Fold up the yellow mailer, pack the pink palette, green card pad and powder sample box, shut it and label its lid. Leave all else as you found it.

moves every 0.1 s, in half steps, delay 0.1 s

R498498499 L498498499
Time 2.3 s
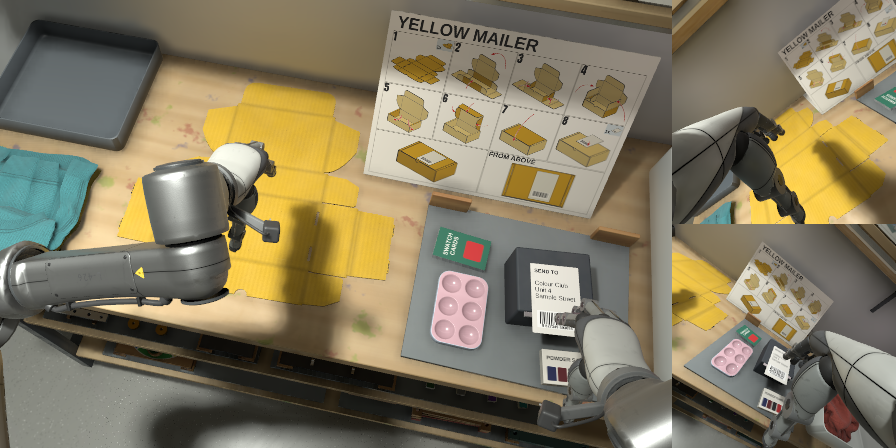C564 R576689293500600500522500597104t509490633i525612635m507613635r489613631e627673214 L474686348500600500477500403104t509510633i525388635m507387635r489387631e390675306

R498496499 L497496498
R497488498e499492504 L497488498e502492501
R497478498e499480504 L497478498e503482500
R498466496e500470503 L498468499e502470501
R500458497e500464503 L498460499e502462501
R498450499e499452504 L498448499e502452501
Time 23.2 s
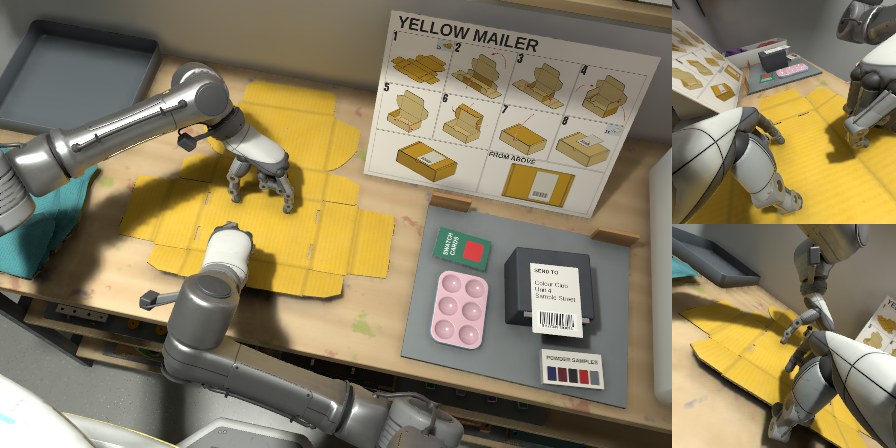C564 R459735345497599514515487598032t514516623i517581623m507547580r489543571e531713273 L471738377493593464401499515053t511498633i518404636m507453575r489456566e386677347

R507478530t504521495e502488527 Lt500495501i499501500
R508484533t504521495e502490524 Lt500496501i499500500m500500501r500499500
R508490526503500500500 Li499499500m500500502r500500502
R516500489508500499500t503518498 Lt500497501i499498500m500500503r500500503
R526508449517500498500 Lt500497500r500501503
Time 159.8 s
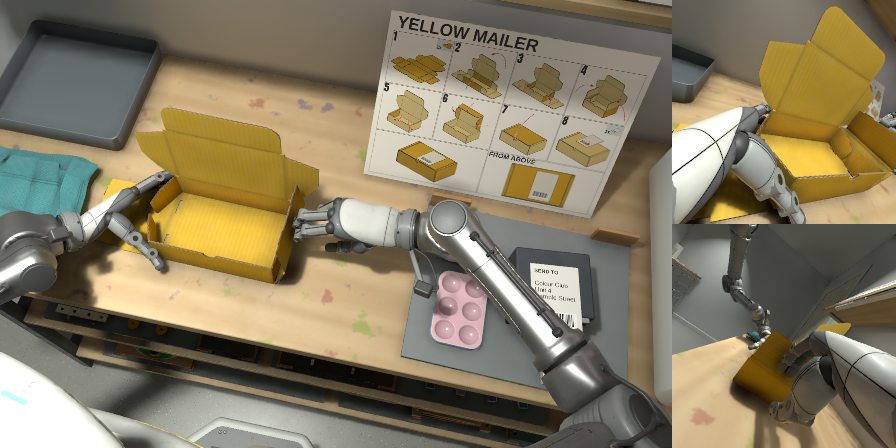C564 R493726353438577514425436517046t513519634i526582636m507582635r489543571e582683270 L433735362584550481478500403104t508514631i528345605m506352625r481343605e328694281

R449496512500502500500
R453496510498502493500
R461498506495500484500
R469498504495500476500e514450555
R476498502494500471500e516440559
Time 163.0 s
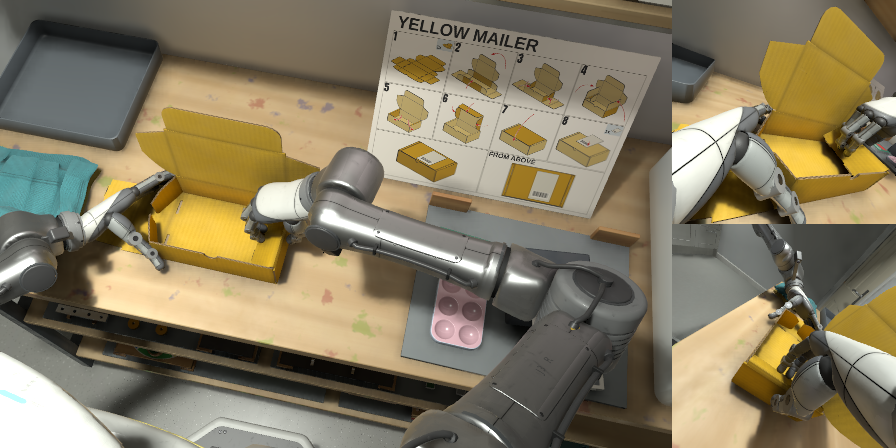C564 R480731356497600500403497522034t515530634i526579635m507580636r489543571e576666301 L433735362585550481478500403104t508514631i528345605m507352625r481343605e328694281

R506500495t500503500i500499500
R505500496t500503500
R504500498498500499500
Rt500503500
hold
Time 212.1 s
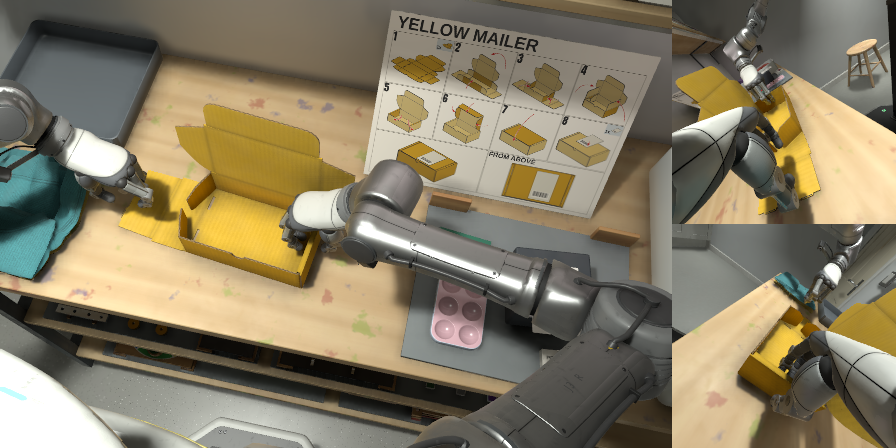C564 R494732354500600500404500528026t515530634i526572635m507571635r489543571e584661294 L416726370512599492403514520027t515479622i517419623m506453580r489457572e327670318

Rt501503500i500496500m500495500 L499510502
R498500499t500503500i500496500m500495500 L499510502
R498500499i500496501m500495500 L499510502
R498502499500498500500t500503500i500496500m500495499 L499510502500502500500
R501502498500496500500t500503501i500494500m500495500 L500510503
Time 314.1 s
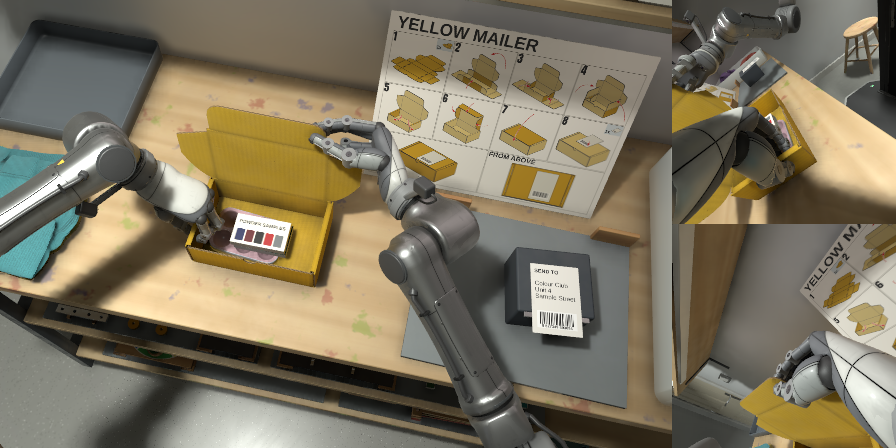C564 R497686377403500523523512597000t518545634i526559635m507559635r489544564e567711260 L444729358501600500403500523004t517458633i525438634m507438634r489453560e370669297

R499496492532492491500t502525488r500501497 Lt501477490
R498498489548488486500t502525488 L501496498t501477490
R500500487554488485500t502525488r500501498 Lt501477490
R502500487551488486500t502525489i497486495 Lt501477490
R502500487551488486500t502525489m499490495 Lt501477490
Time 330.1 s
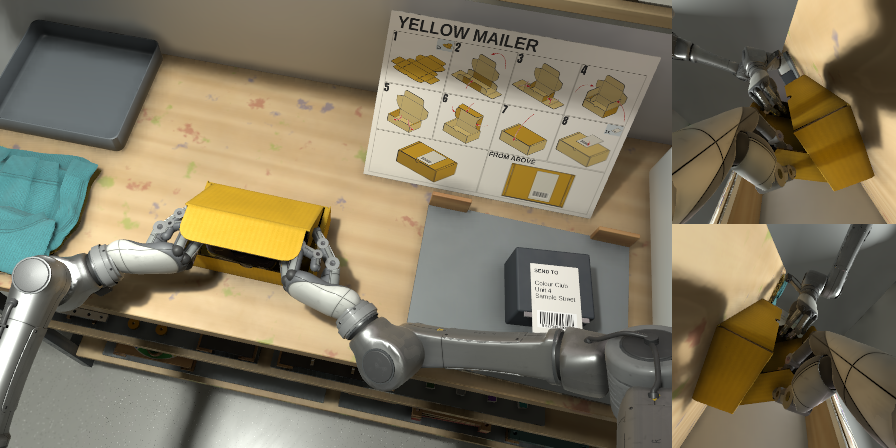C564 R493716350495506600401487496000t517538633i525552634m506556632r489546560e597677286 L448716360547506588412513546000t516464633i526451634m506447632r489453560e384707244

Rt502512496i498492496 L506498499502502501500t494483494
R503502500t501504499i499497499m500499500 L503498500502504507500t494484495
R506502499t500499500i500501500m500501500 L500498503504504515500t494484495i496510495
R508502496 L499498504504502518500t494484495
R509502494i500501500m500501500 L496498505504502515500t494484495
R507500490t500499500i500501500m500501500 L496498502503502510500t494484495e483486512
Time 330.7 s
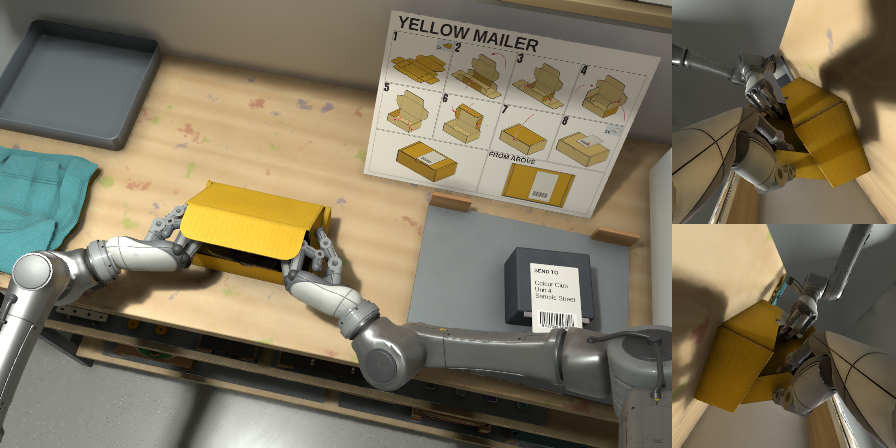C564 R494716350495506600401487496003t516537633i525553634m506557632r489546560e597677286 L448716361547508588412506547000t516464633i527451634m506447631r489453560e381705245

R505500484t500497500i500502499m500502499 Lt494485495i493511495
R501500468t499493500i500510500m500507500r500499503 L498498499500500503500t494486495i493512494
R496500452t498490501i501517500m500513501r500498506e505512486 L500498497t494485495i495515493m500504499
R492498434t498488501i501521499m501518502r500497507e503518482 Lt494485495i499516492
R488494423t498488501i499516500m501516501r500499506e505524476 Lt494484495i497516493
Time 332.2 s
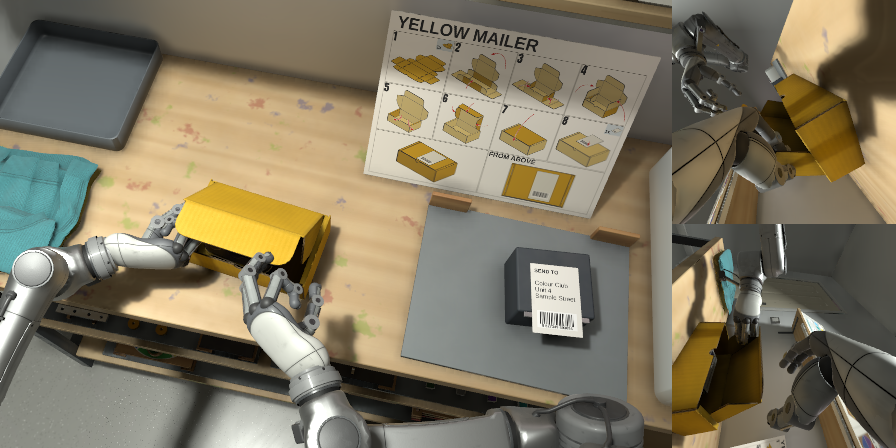C564 R485694326518543588424449540065t512510634i526591635m507591635r489544571e578702270 L447716362547510587412501548000t516463634i523450634m506447632r489453560e379703246

R467462548473532542500 Lt494483494
R466464549474532541500 Lt494483494
R464472551473532542500 Lt494483494
R465480554473532542500e400490520 Lt494483494
R466490555473532542500e427466548 Lt494483494
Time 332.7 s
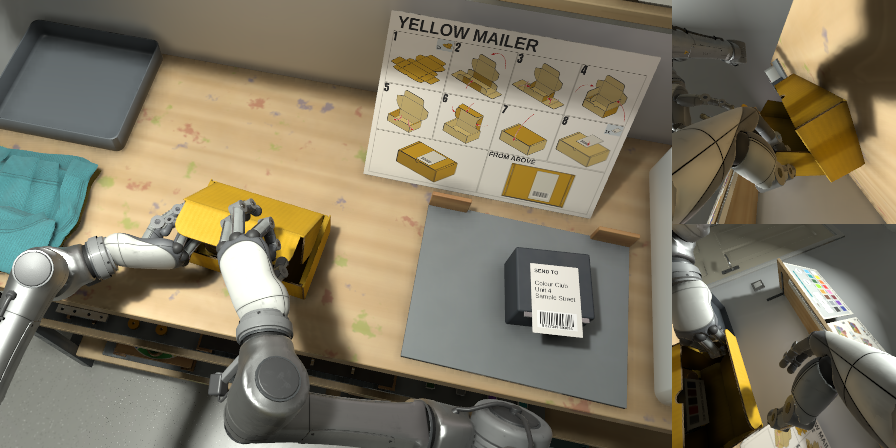C564 R476687338519571568461442572065t512510634i526591635m507591635r489544571e550705271 L447716362547509588412501548000t516463634i523450634m506447632r489453560e379703246

R466498555474532541500e446450562 Lt494483494
R466504555473532542500e454446561 Lt494483494
R469508552474530541500e463448552 Lt494483494
R478522536483522530500e484462538 Lt494483494
R488532519492512514500e505478524 Lt494483494
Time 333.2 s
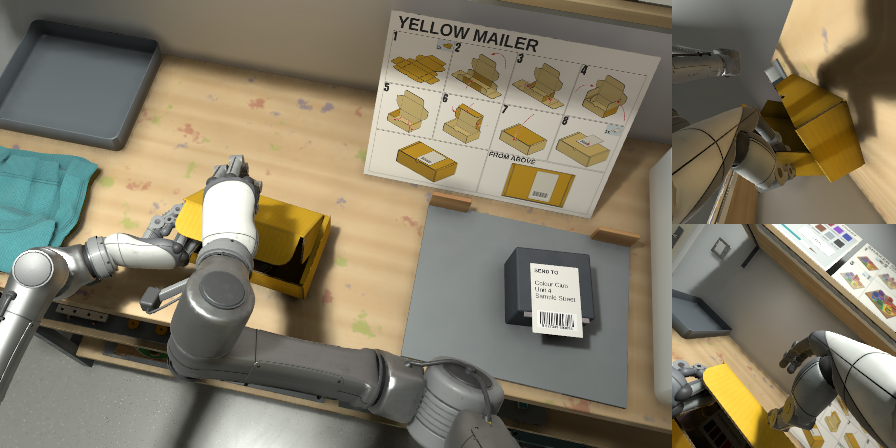C564 R467690351506590544503456590065t512510634i526591635m507591635r489544571e540694284 L447716362547509588412501548000t516463634i523450634m506447632r489453560e379703246

R498522506498504506500e510490513 Lt494483494
R502506501 Lt494483494
Lt494483494
Lt494483494
Lt495487496i498510496m500501500
R500500497500504500500e494494505 Lt498496499i500504499
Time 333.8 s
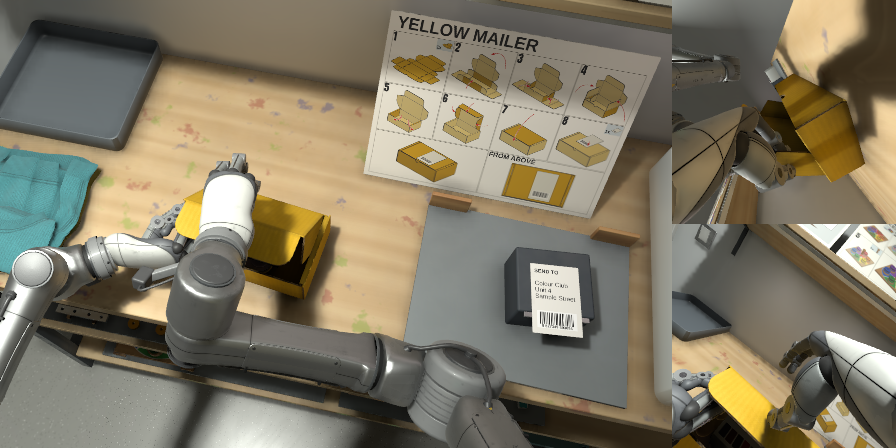C564 R466694352503591542507458590064t512510634i526591635m507591635r489544571e541692285 L447716362547509588412501548000t516463634i523450634m506447632r489453560e379703246

R497500498500510500500e486488509 Lt500501500i500500499m500499500
R496502499500514500500e480484513 L498500499i500499500
R496502499500514500500 L497500498i500496501
Re488490509 L495498494t500500499i500497500m500498500
L495498486t500502499i500495500m500496500
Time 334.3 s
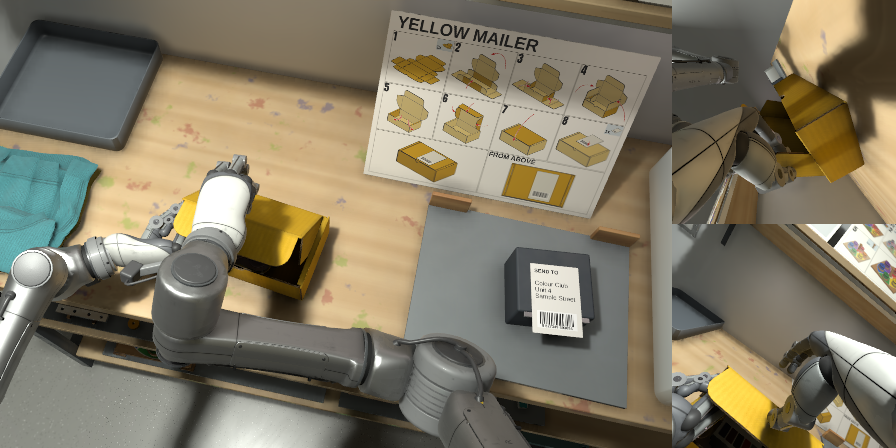C564 R465695353507591542516458589064t512510634i526591635m507591635r489544571e538690287 L447717361547510587412501548002t516466634i523449634m506446632r489453560e378703246

R502500497e504492508 L492498471t499506500i501487501m500490502r500501503
R501504496497500500500e504490508 L486496455t498509500i501480499m500486502r500503507
R501508496e504488511 L477496438t498510500i501480500m500485502r500503507
R501508496497500500500e506488512 L466494435t498510500i501484500m500486501r500502506
R501508496497500500500e506490512 L438488459t498510500i501488501m500487501r500501504
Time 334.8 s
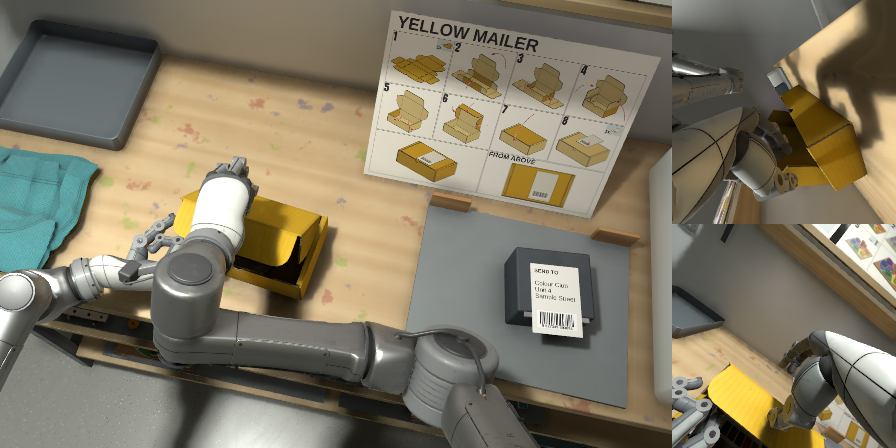C564 R465696352507591540516459590064t512511634i526591635m507591635r489544571e539688290 L441716349547510588412501547036t514478634i524425635m506427635r489456568e375701234

R501508498e504490511 L416482492497500500500t498510501i501489501m500488501r500500503
R501504498497500500500e502492507 L426482519482498507500t498510500i501489500m500489500
L452482537466496512500t498510500i500489500m500489500
L476482545452494517500t498511500i500489500m500489500
L487484548448494519500t498510500i500490500m500489500
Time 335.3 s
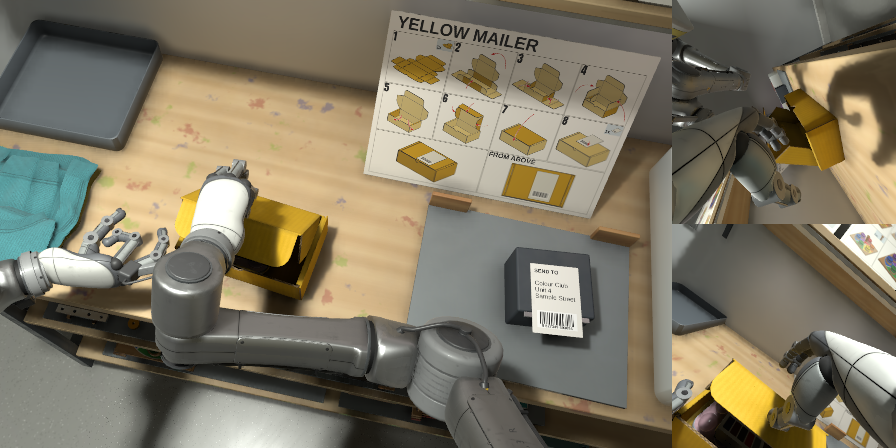C564 R465698352507592538516461591064t512511634i526591635m507591635r489544571e540686291 L426714354544532584411505545071t511495634i525407635m506408635r489456571e362688240

L493484552446492519500t499506500
Rt500499500 L494486555446492519500t500501500e461410616
L499490554446492519500t500498500
L505492554446492519500t500497500
L510496553446492519500
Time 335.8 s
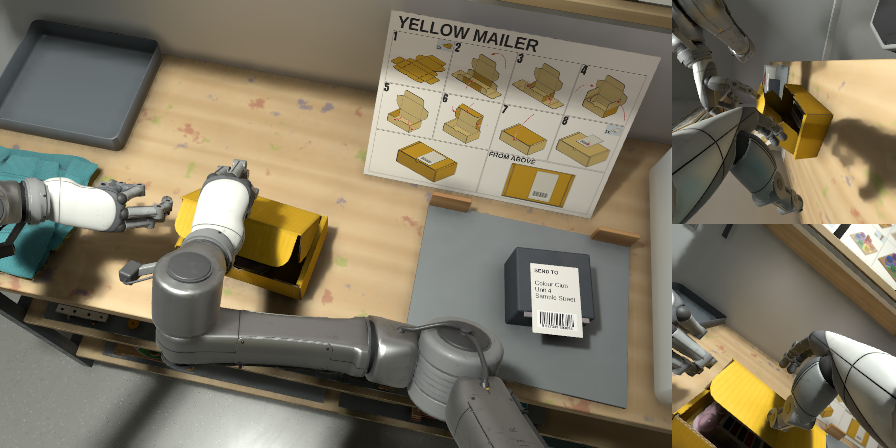C564 R465698352507592538516461591064t512511634i526591635m507591635r489544571e540686291 L424713367530574560407509535082t511499634i526401635m506401635r489456571e354667269

L515498554447492520500
L519502554447492520500
L524504555446492519500
L525506556446492519500
Rt500499501 L526506555446492519500
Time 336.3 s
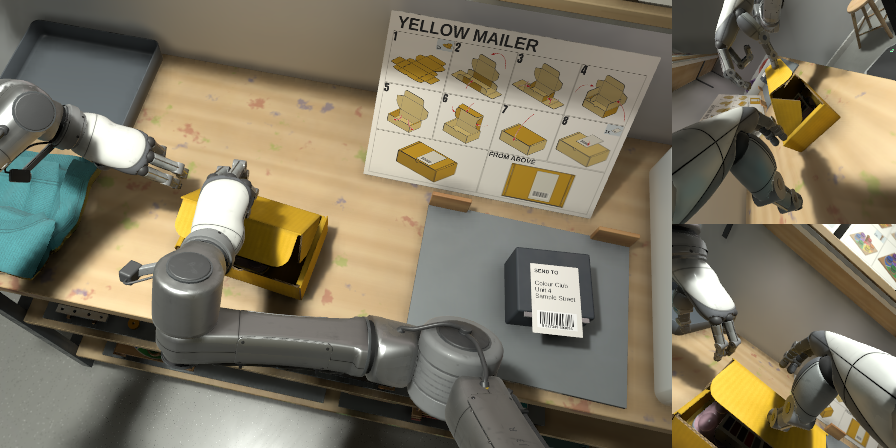C564 R465698352507592538516461591064t512511634i526591635m507591635r489544571e540686291 L427716379514596522404509525081t511498634i526401635m506400635r489456571e364662294

L529508552447492520500
L531510548450494520500
Rt500499500 L542512537457496518500
L555516524468496513500
L572522504
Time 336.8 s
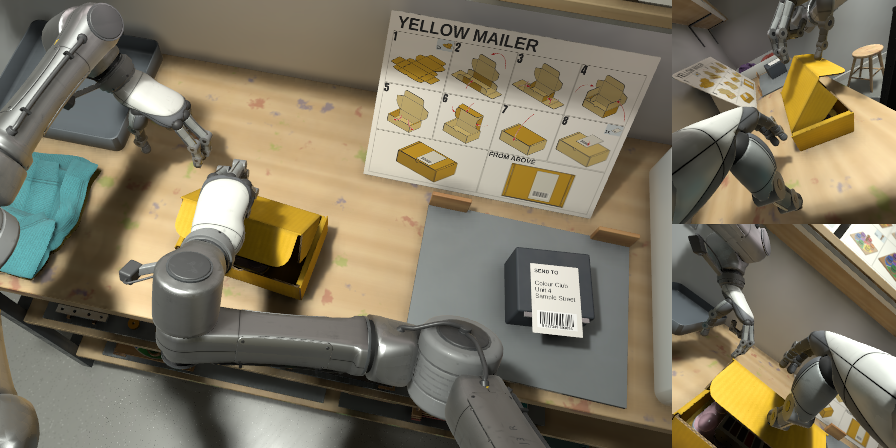C564 R465698352507592538516461591064t512510635i526591635m507591635r489544571e540686291 L436719391499597476401503517081t511498634i526401635m506400635r489456571e399657326

Rt500499499 L585526486498500503500
L591528478
L592528477e535524504
L594528478
R503500500 L590524480
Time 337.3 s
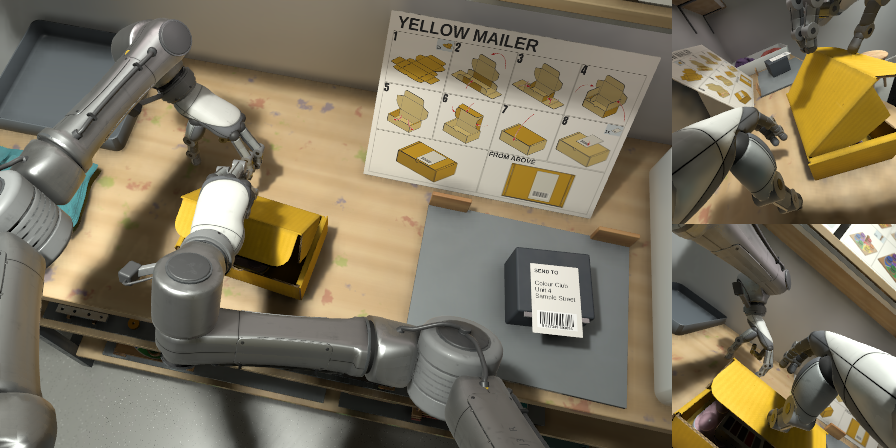C564 R465698352507592538516461591065t512510634i526591635m507591635r489544571e540686291 L457726388497597474401501517081t511498634i526401635m506400635r489456571e407662327

L556514485
Rt500501500
L502498497
hold
hold
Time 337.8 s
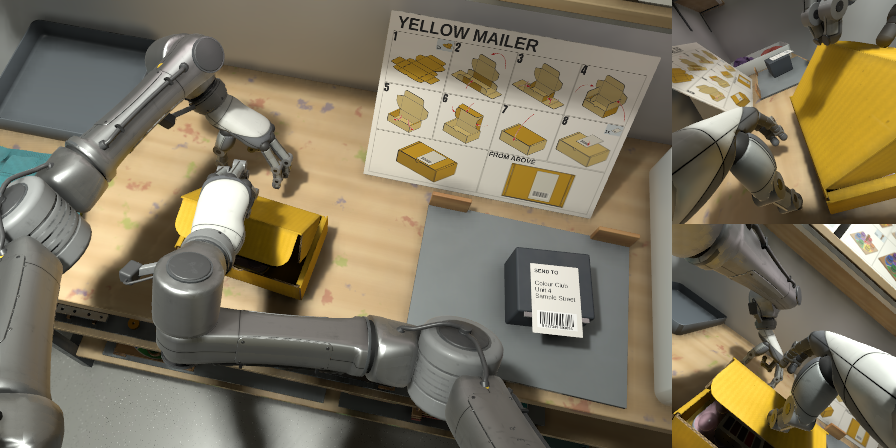C564 R465698352507592538516461591065t512510634i526591635m507591635r489544571e540686291 L466729386497597475401502517081t511498634i526401635m506400635r489456571e411665327

Rt500501501 L503504482
R501500498 L504510471
R496514495500500500500e502494507 L502512467
R492528491497500500500t500501500e506488512 L502508471
R495538494494500501500e509484514 L501508476
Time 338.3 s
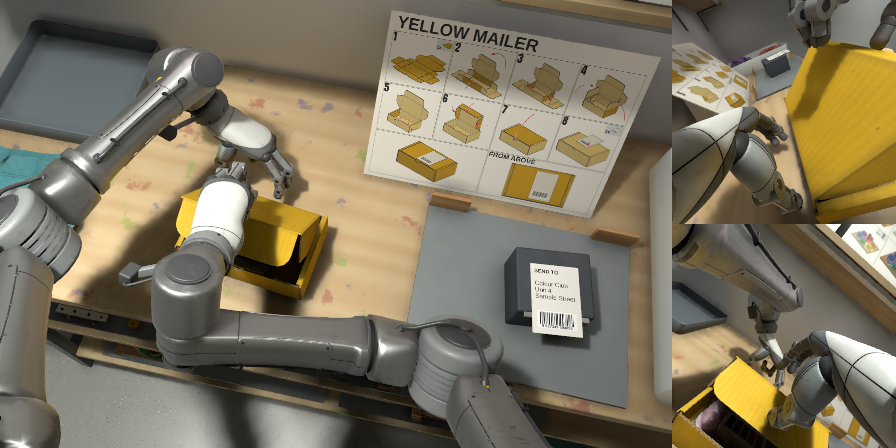C564 R464700352507592538516461591063t512511634i526591635m507591635r489544571e540686291 L467731381497597475401502517081t511498634i526401635m506400635r489456571e408668325

R500540500493502502500e511482516 L501504478
R504540505493500502500e512480517 L501502486
R505538506490500503500e514480518
R506538509489500502500e513476520 Lt500499500
R506536512489500502500e511478518
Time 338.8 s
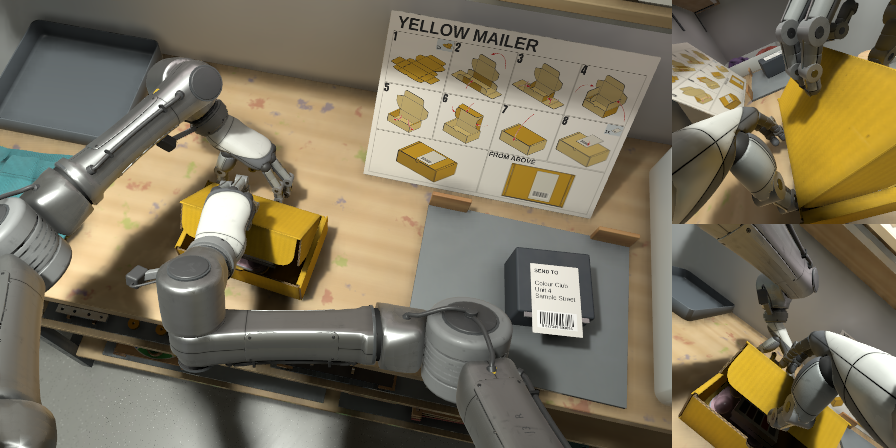C564 R464711353506595530517469594064t512510634i526591635m507591635r489544571e543680296 L467733378497597475401502517081t511498634i525401635m506400635r489456571e405670322

R504522508e507484510
Rt501503499
Rr500500503
R503500500t501506500
R503500500499500502500t501508500r500499503 Lt500498500i501500501
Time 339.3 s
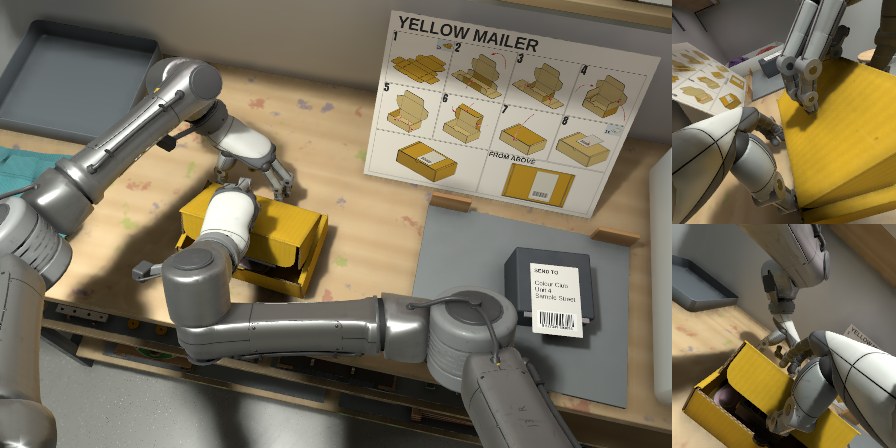C564 R464714354506596527517472595069t511506633i526591635m507591635r489544570e544678298 L467733378497597475401502517081t511498634i525401635m506400635r489456571e405670322

R503502502492498504500e507486510
R505506504485498504500t501509500e513474520
R503508502482498504500t501509500e510472520
R503508500484498505500t501509500e508480513 Lt500496500i501499500m500502500
R501512496488498503500e506484509 Lt500492500i500502500m500504500r500500498
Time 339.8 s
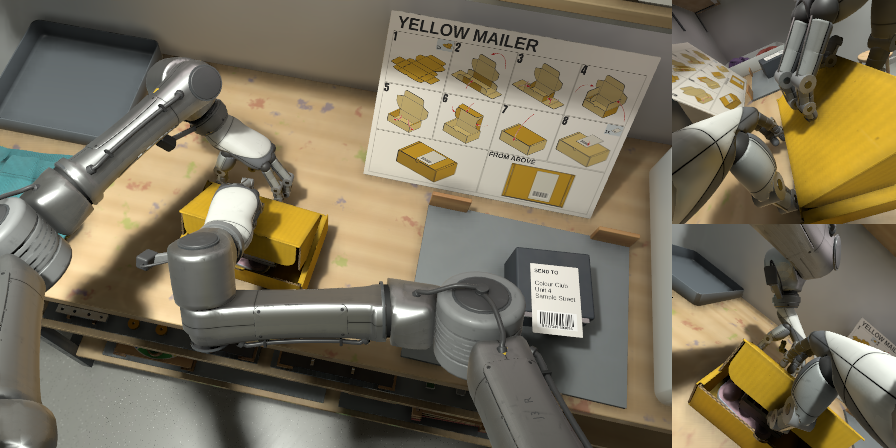C564 R465716354503599516517483597065t512510633i526591635m507591635r489543572e545674301 L467733378497597475401502517081t511497634i525401636m506400635r489456571e405670322

R500516493489498502500e500488507 Lt500488500i500504500m500506500r500500497
R498520489489500502500r500500499e499498502 Lt500492500i500504500m500503500r500500497
R498522486488500503500t501506501e497504498 Lt499497500m501500500r500500497
R496522485488500503500i500498501m500497501e497504498 Lt499501500i501501500m500498500r500500497
R498520483489500502500e497498500 Lt499502500m500498500r500499497
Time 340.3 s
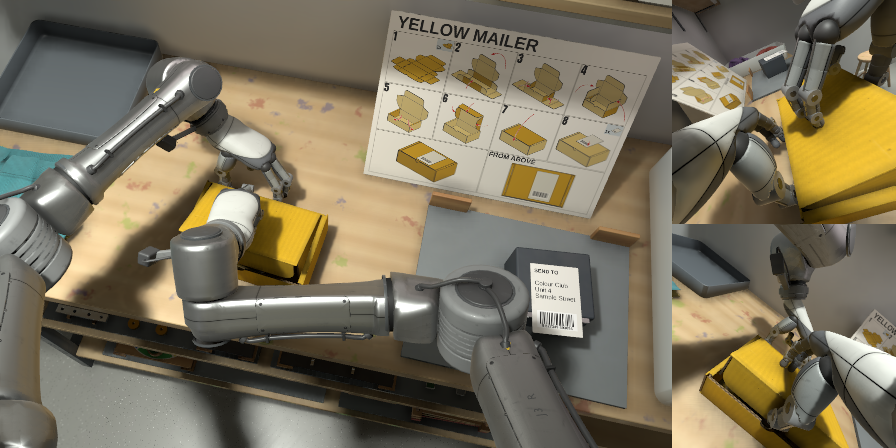C564 R464720352501600507517493598068t512510634i526593635m507595635r489543572e546672302 L467732378497597475401502517071t512491634i525403636m507405635r489456566e405670322

R498514486492498501500t501506500i500498501m500498501e499496502 Lt499503500i501500500m500498500r500499499
R499508492t501513499i500493500m499492500r500501498 Lt499503500m500498500r500500501
Rt502525496i499486499m499486498r500500497 Lt499503500i500499500r500500502
Rt503538491i499479497m499479496r500500497 Lr500500502
Rt503537492i499481498r500500497 Lt499503500m500499500r500500502
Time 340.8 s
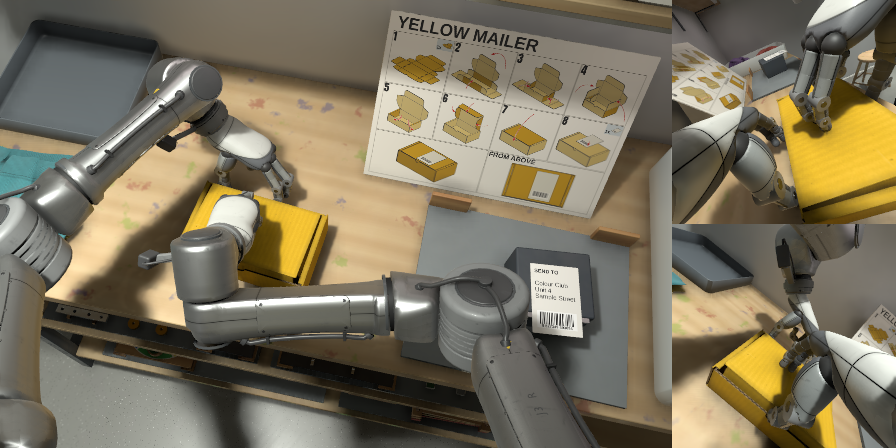C564 R463721350501600505516495598062t512513634i525591636m506591635r489543570e546671302 L467733378497597475401502517075t511493634i525402636m507402635r489456566e405670322

R501506498492500501500t501525495i499488499m500492499r500500499 Lr500501502
R500510500487500500500t499504499i500499500m501507502r500500502 Li501499500
R501512498484500501500t498491500i500506501m501515503r500500504 Lr500500501
R501514498484500501500t498489500i500507501m501516503 Lr500500501
R501508498486498502500t498489500i500509500
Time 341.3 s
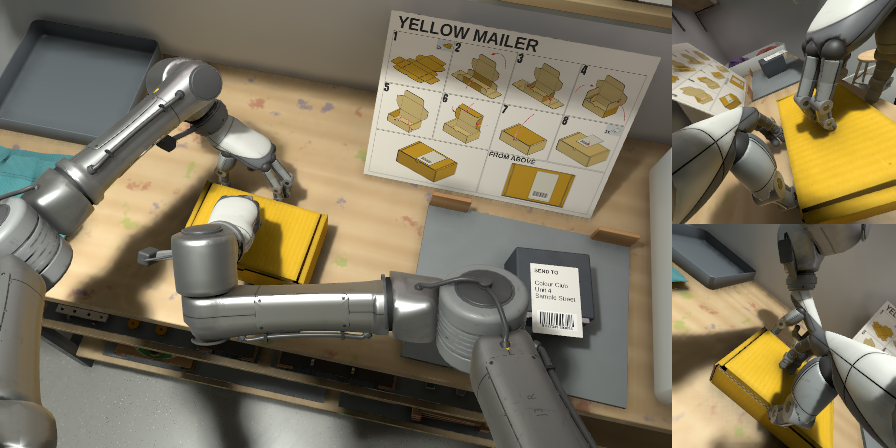C564 R463723350500600499517501599067t512509634i525592636m507593635r489543571e546671302 L467733378497597475401502517077t511495634i525402636m507402635r489456569e405670322

R502506497489498502500t499496500i500507500m500505501
R502506497492500501500
R502508497494500501500t500501500i500502500
hold
Rm500504501 Li501500500
Ri500501500
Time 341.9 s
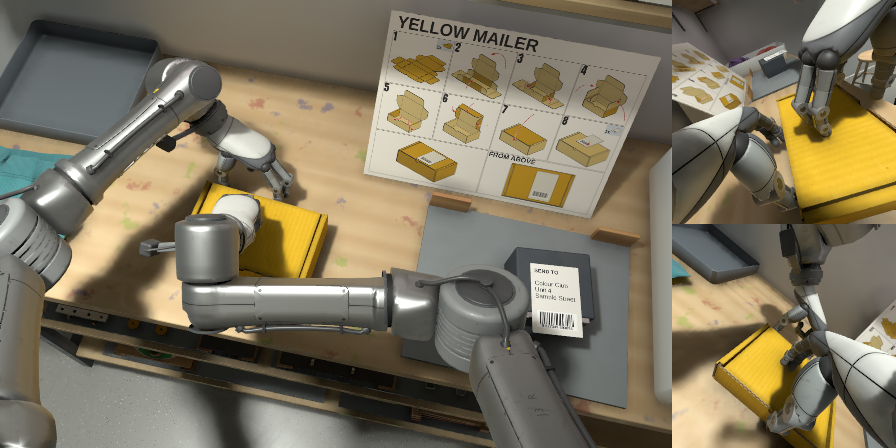C564 R463723349499600494516506599074t511506634i525597636m507595635r489543572e546671302 L467733378497597475401502517077t511495634i524402636m507402635r489457569e405670322

hold
Rt500501500i500500499m500500501 Lt501492500i501504500m500507500
R501512498t501504500i500496500m500495500 Lt501477498i500511500m500514499r500500498
Rt501508500i500492500m500491500 Lt503462494i500519499m500520497r500500497
R502486494t502510500i500490501m500489501 Lt504456488i499525497m500522495r500500497
R503458492t502511500i500487500m500488500 Lt503464486i499526495m499522494r500500497
R513436490499500502500t502510500i500489500m500490500 Lt501478491i499520495m499518496r500499497
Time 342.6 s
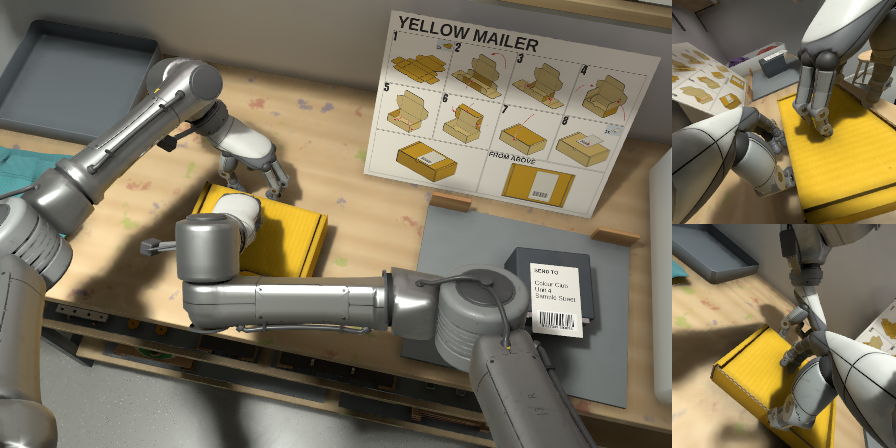C564 R463722350499600494516506598060t512513634i526591635m507587635r489543572e546671302 L467733378497597475401502517020t517459629i524421635m507423632r489456567e405670322

R533434482506500499500t502509500i500490500m500495500e535478514 L501492498t494530510i502492503m500491505r500500506
R551452478508500499500t500502500i500495500m500495500 L501486506t494533512r500501506
R536478485506500499500t500502500i500495500 Lt495529508r500500505
Rt500499500i500499500m500499500 Li501496500
Rt501511498i499494499m500496499r500500498 L500500497i500499500r500500501
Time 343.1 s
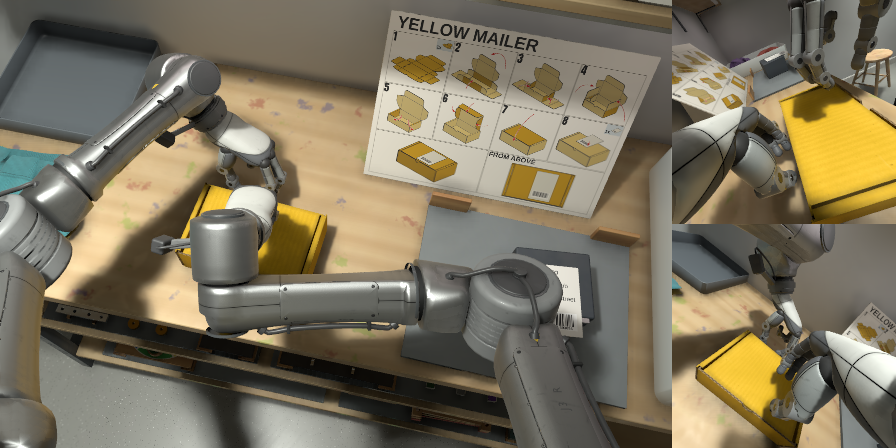C564 R471710347499600498516502599037t514523634i526577635m507576635r489543572e554668304 L467731379497597475401502517035t515474634i525423636m506423635r489457570e405669323

R498498499t500501500i500499500m500499500r500500499
Rt500503500i500498500m500498500
Rt500498501i501502501m500501501r500500501
R513494492503500500500i500501500 L504498495
R544488481508498499500t500499500 L504502491
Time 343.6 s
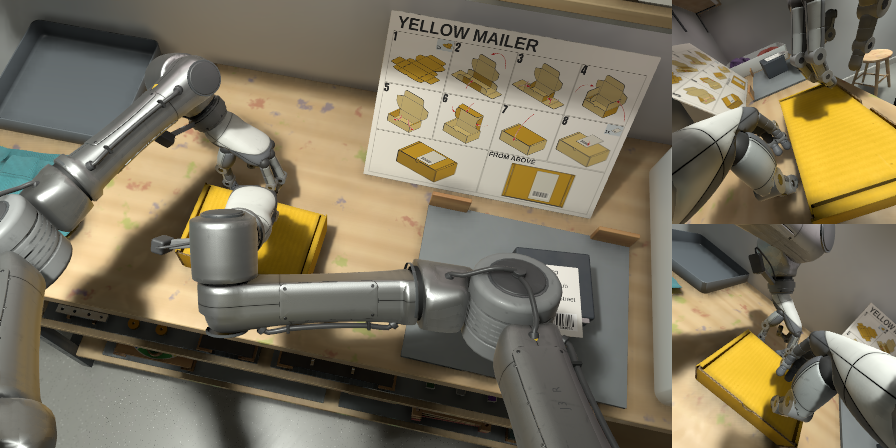C564 R471710347499600498516502599030t515528634i526574636m507574635r489543571e554668304 L466731379497597475401502517039t514477634i525421636m506422635r489457571e405669323

R581480468517498498500
R610472457522498497500e608502483 L504484508
R623468452525498496500e620496477 L493462522504502498500
R627470450525498496500e621492468 L457444520512502494500
R626476449524500495500e621492458 L423436510519502492500
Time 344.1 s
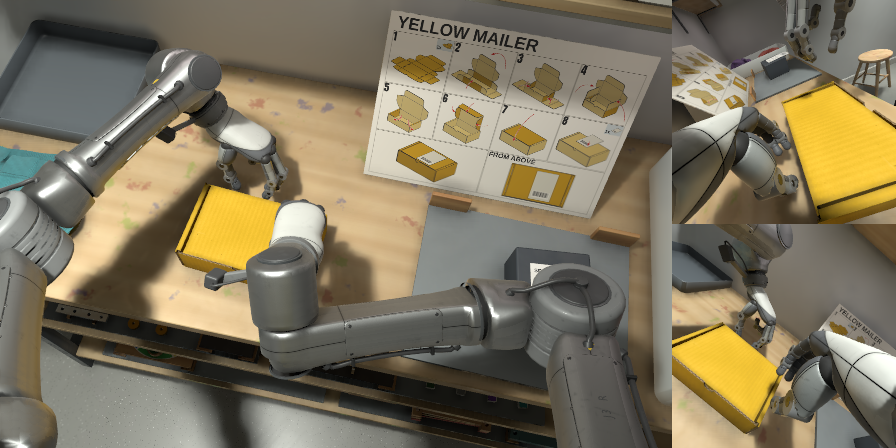C564 R495704339501599516514484598032t515527634i525575635m507575636r489543571e582669299 L466727382498597477402502518039t514477634i525422636m506422635r489457571e402666323

R624484448525500494500e624488448 L408430503520502490500
R627492448526498495500e625486434 L408430503521502488500
R631498448526498495500e627482420 L411430506521502488500
R633502450525500496500e625478406 L424438505517502490500
R633504450525500496500e623468392 L454464501
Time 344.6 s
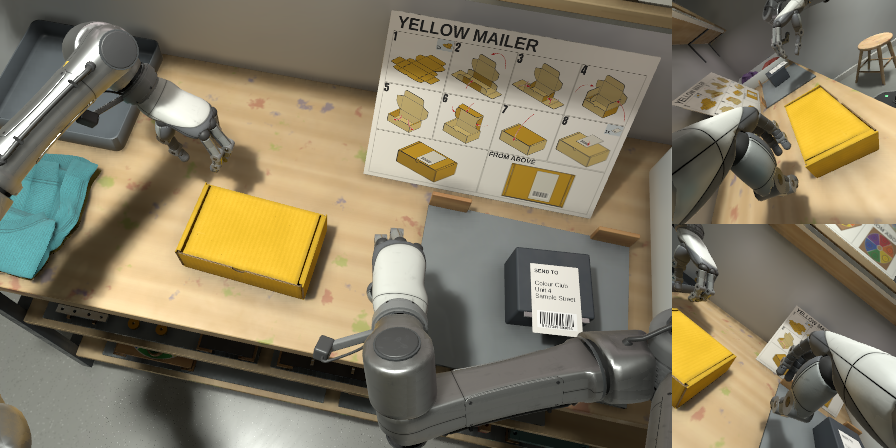C564 R524701328503593536512463592032t515527634i525575635m507575636r489543571e607666286 L445712384506600494402507520039t514477634i525422636m506422635r489457571e384661316

R631504448526498495500e618458379 L487488498503500500500
R633504450526498495500e610446367 L501498498
R630504450525498496500e598434363 L501498498500500500500
R630504450525498496500e580422363
R628506449525498496500e563416370
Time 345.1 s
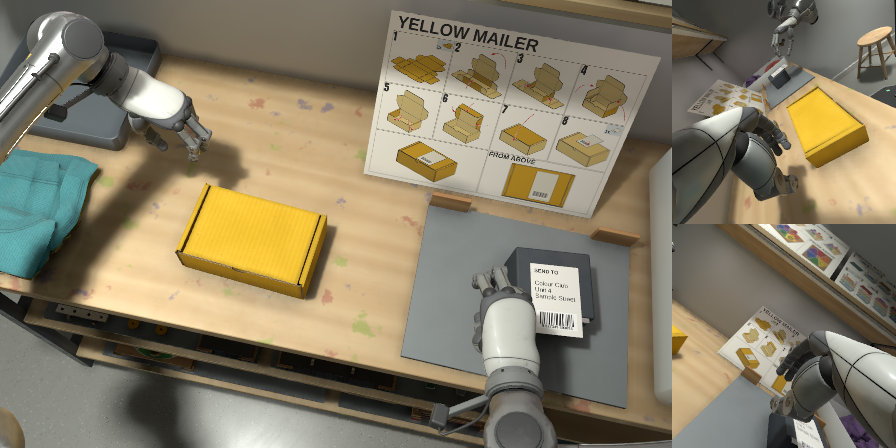C564 R561701316506581559509441580032t515527634i525575635m507575636r489543571e641651247 L439707385509600498403509521039t514477634i525422636m506422635r489457571e380658313

R626508449525498496500e544420381
R611518456522498497500e527438410
R573542472514498498500e507484458
R535558486506500499500e498520493
R512540497
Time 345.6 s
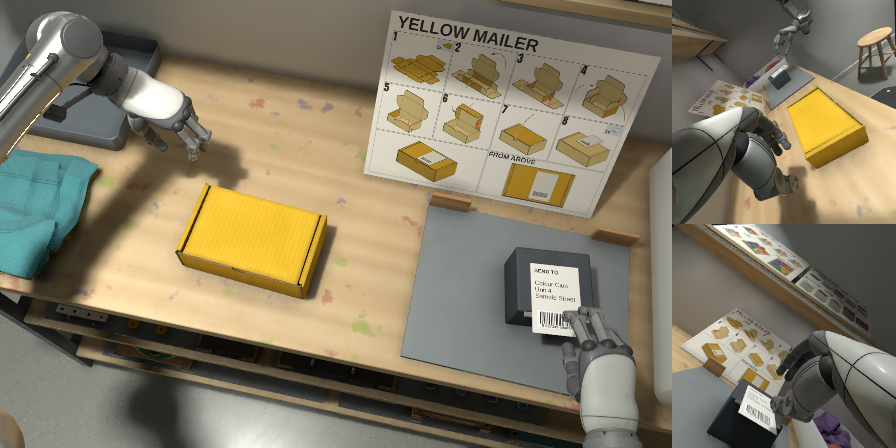C564 R586705306506569572507427568032t515527634i525575635m507575636r489543571e647639228 L439707385509600498403509521039t514477634i525422636m506422635r489457571e380658313

hold
hold
hold
hold
hold
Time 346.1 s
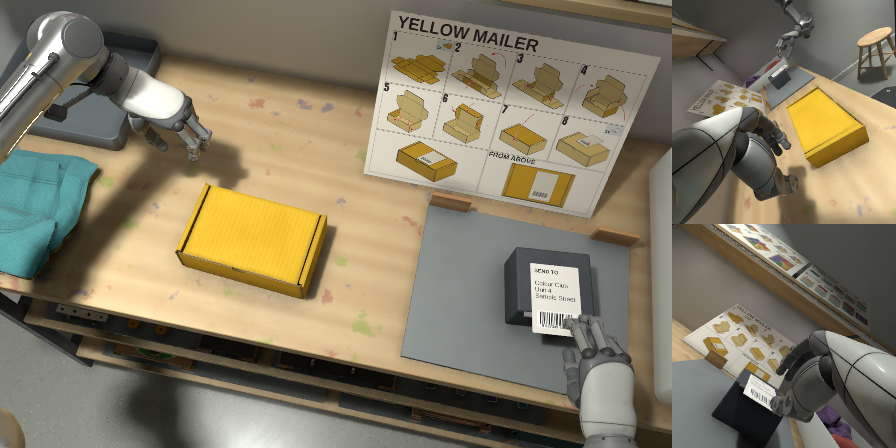C564 R588710306507568573507427568032t515527634i525575635m507575636r489543571e647642228 L439707385509600498403509521039t514477634i525422636m506422635r489457571e380658313

hold
hold
R497498498 L498500496
hold
R498500499
hold
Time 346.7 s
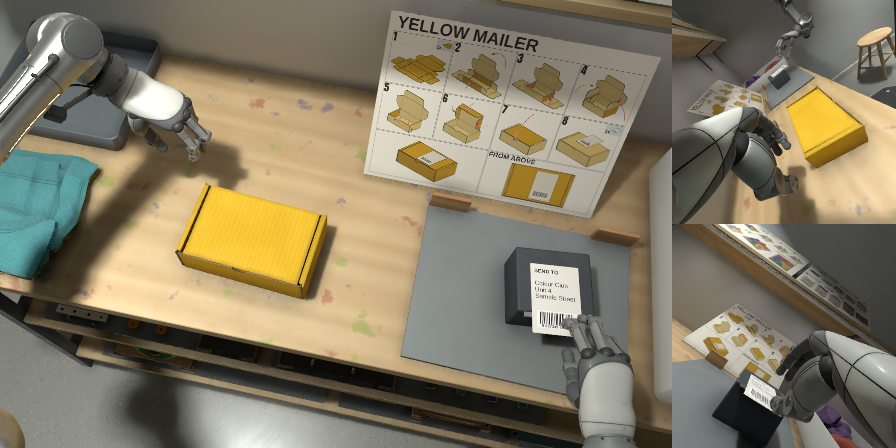C564 R588710306507568573507427568032t515527634i525575635m507575636r489543571e647642229 L439707385509600498403509521039t514477634i525422636m506422635r489457571e380658313

hold
R501526506
R502550514501502498500
R504552525
R506540532e489526532
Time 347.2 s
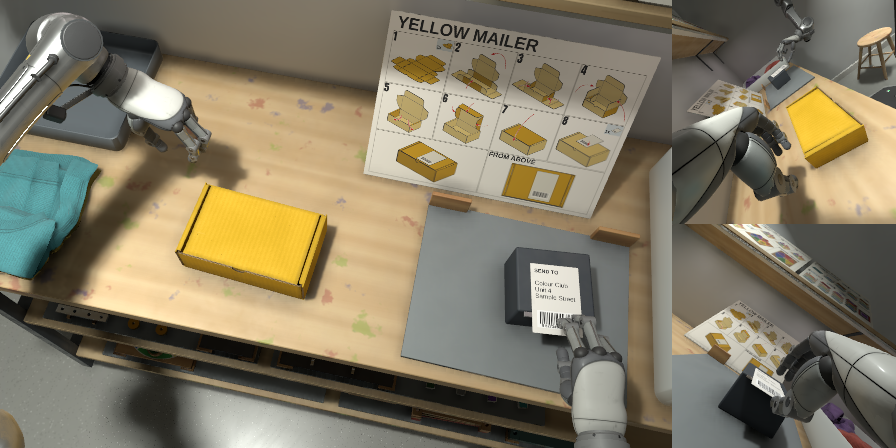C564 R588718309508568573507427568032t515527634i525575635m507575636r489543571e645648232 L439707385509600498403509521039t514477634i525422636m506422635r489457571e380658313

R505522536
R503508532
R501500518
hold
hold
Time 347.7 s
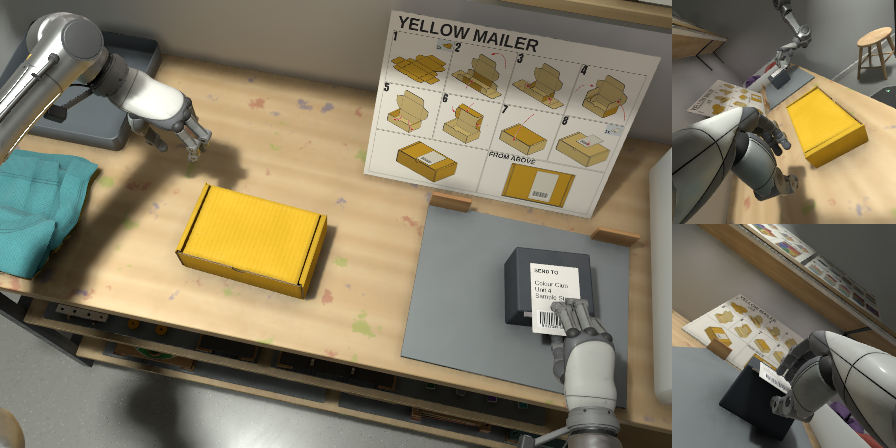C564 R589721316508568573507427568032t515527634i525575635m507575636r489543571e644650236 L439707385509600498403509521039t514477634i525422636m506422635r489457571e380658313

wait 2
Rt500503500i500497500m500496500
Rt501504500i500495500m500494500
R498498499t501504500i500495500m500494500
Rt501503500i500495500m500494500
Rt500503501i500495500m500494500
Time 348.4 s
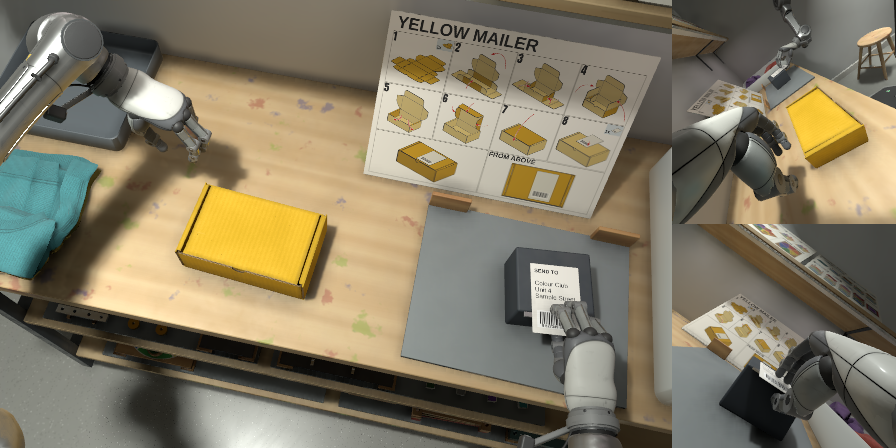C564 R589721316508568573507427568022t515531634i525570635m507568636r489543571e644650236 L439707385509600498403509521039t514477634i525422636m506422635r489457571e380658313

Rt500503501i500495500m500494500
Rt501504500i500495500m500494500
Rt501506500i500495500m500497500
Rt501506500i500495500m500499499
Rt501506500i500495500
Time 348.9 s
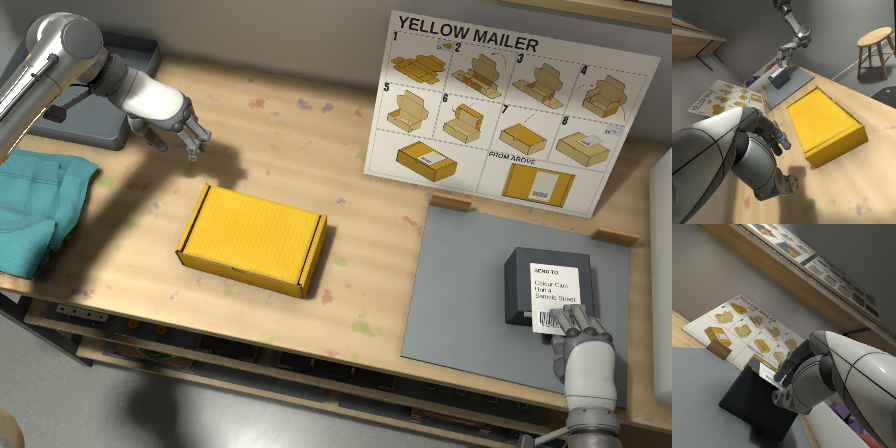C564 R589721316508568573507427568009t516537635i526561636m507563636r489543571e644650236 L439707385509600498403509521039t514477634i525422636m506422635r489457571e380658313

Rt500503499i500498499m500496498
Rt500507497i499496498m499493498r500500498
Rt500507497i499495498r500500497
Rt500505498i499495498r500500497
Rt500503499i499496499r500500497
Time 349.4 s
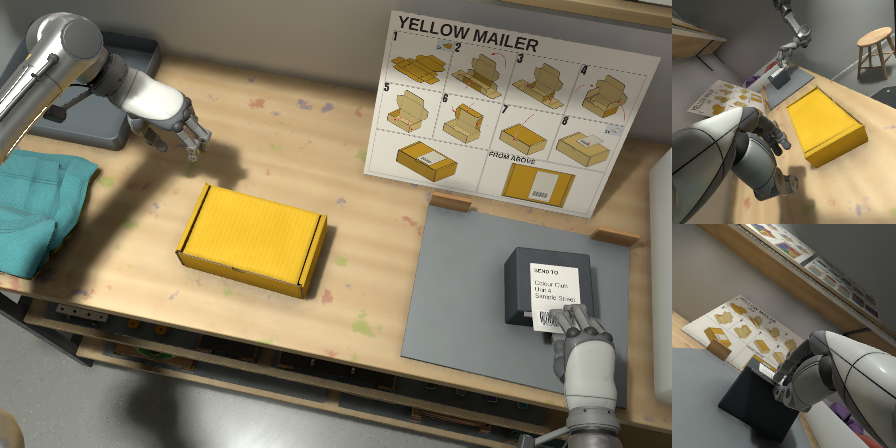C564 R589721316508568573507426567003t517542633i526561636m507561636r489543569e644650236 L439707385509600498403509521039t514477634i525422636m506422635r489457571e380658313

Rt500503499i499496498r500501497
Rt500505499i499495498m500494497r500501497
Rt500506498m500493497r500501497
Rt500506498
Rt500507498i499494498m499492496r500501498
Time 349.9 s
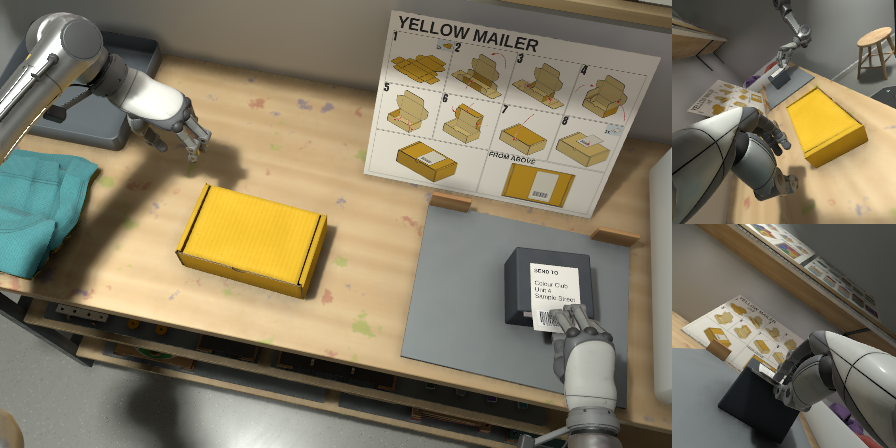C564 R589721316508568573507426567001t518544633i526560635m507561636r489545564e644650236 L439707385509600498403509521039t514477634i525422636m506422635r489457571e380658313

R501504498499500502500t499507498i498493498m499491496r500501498
Rt499507498r500501498
Rt499507497r500501498
R501496496t499507497
R500482493t499507497
R500466490t499507498
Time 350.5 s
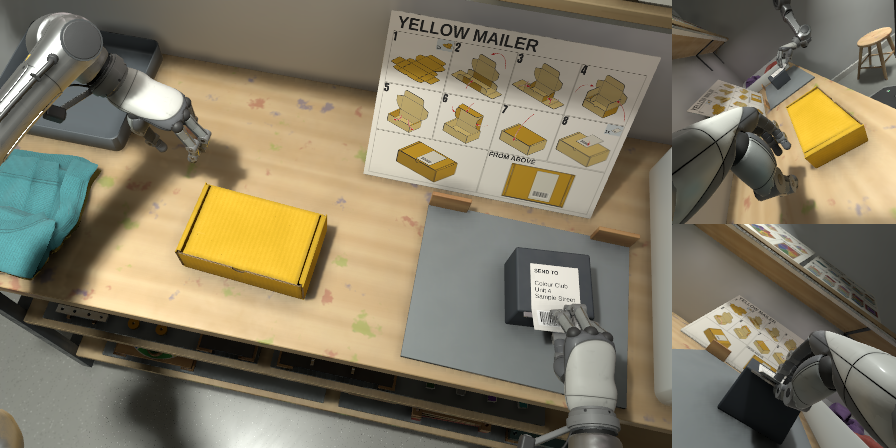C564 R589720316507568573507426567000t518544633i525559635m506560635r489546561e644650236 L439707385509600498403509521039t514477634i525422636m506422635r489457571e380658313

R498456486t499508497 L500496497
R498444489t499507498m500497499e509462492
R500430497t498507498i500495498e512450491
R499420502t498507498e511446486
R500416500t498508497m500496498e511442478
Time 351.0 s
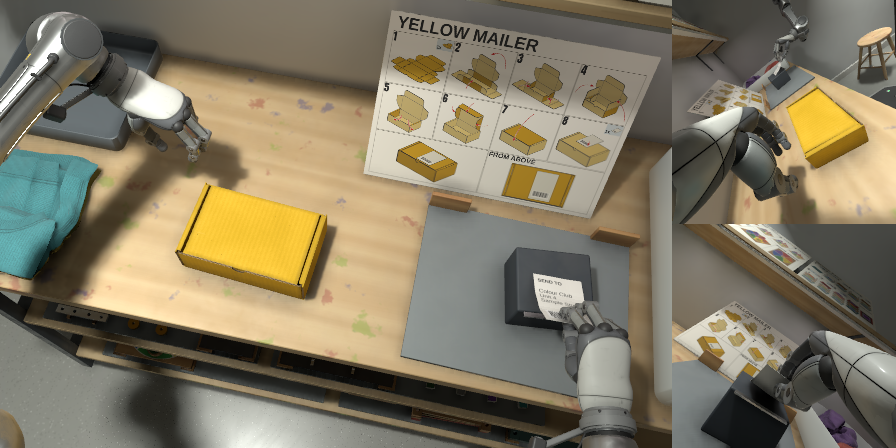C564 R589706315507568573507427568000t518545633i525557635m506557634r489546561e647638231 L439707385509600498403509521039t514477634i525422636m506422635r489457571e380658313

R500432497t498508497i499495498m500495498e506454485
R500464497t498508497
Rt498508497
Rt498508497
Rt498508497
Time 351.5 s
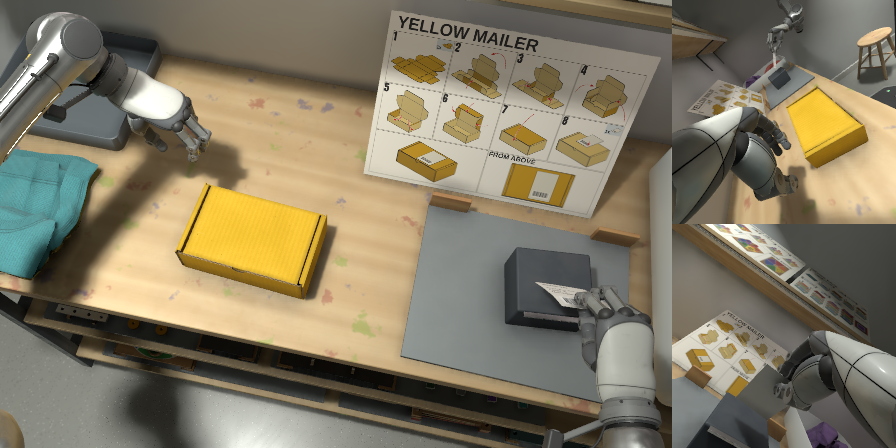C564 R589695315507568573507427568000t518545633i525557635m507556635r489546561e648632229 L439707385509600498403509521039t514477634i525422636m506422635r489457571e380658313

Rt498508497
R493498500t497508497
R459500512500502500500t497508497
R421502526500504500500t497508497
R398504533500504500500t497508497e465592596
